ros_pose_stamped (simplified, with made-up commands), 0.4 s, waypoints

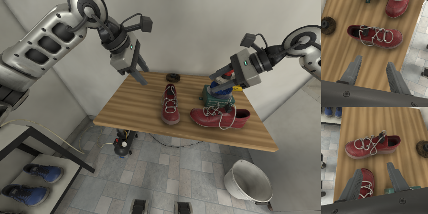R 484 -185 207, 28 64 -72, 94 -1 35, 50. L 467 77 241, 32 -38 -87, -94 1 -35, 50. Base. Camera 121 4 430, 71 3 -71, 5 -100 0
right_pose: {position: {x: 0.4839, y: -0.1849, z: 0.2070}, orientation: {x: -0.617, y: -0.692, z: -0.356, w: 0.116}}
right_gripper: {position: 0.0496}
left_pose: {position: {x: 0.4673, y: 0.0766, z: 0.2411}, orientation: {x: 0.654, y: -0.712, z: 0.256, w: 0.011}}
left_gripper: {position: 0.0496}
base: {forward: 0.0000, left: 0.0000, turn_left: 0.000}

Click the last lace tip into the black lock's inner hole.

finished: true
